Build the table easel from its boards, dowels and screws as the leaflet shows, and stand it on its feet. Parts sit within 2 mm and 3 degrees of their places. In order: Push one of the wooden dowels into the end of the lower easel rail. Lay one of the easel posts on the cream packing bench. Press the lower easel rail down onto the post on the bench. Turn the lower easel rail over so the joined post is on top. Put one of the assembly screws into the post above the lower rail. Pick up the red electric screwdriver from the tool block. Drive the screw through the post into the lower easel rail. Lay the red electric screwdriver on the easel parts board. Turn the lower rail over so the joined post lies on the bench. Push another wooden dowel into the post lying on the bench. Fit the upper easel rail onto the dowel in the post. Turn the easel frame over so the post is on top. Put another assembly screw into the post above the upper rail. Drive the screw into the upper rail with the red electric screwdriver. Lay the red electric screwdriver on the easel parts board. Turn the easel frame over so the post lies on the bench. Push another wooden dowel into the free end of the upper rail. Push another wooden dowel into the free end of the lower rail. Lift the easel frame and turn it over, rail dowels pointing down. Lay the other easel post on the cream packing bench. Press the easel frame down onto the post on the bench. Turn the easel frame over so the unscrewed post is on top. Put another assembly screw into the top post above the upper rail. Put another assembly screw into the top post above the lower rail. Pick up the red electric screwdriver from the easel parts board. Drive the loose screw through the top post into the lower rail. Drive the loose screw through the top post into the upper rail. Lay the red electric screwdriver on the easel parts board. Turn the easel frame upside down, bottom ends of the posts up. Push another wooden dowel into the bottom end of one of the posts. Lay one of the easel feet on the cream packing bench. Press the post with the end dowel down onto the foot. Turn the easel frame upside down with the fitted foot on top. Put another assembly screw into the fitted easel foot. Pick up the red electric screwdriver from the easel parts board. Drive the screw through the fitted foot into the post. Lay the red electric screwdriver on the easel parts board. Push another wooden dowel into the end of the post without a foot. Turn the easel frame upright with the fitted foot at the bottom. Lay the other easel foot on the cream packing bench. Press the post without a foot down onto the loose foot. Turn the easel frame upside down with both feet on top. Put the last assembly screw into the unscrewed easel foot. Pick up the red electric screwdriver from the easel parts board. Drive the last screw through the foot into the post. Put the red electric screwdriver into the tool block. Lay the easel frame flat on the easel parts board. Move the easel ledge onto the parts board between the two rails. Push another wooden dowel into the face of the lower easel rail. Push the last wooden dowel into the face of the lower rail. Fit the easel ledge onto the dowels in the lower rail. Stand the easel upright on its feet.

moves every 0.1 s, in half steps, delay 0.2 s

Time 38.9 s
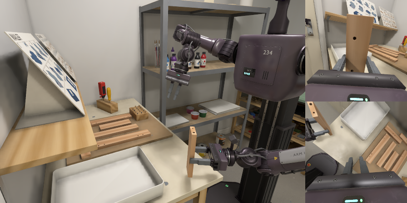C521 R524575449470592476408478533020e552501539 L539613390400500509509499600059e639565337

R457532586507494492500e528530544 L514536484
R457534586505494493500e528522537 L509526491500498500500
R454532585506496495500e521524527 L504514495
R454532585508496494500e516520521 L504506498
